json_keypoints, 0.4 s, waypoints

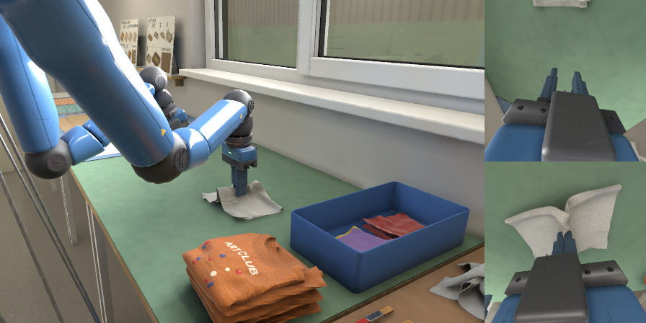R 537 71 820, 3 0 -100, -2 -100 0, 4. L 467 279 877, 31 0 -95, -95 1 -31, 31. Base. Camera 38 -713 1209, 52 80 -32, 84 -54 0
{"right": {"points": [533.1, 70.4, 940.3, 537.2, 82.6, 820.4, 536.6, 58.9, 820.3]}, "left": {"points": [430.2, 278.9, 991.4, 443.1, 279.1, 869.4, 491.8, 278.5, 885.3]}, "base": [0.0, 0.0, 0.000]}

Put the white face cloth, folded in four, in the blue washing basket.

{"right": {"points": [520.7, 64.7, 1032.2, 551.3, 77.5, 916.2, 551.1, 51.6, 916.2]}, "left": {"points": [430.2, 278.9, 991.2, 443.1, 279.0, 869.2, 491.8, 278.5, 885.1]}, "base": [-0.1, 0.0, 0.000]}
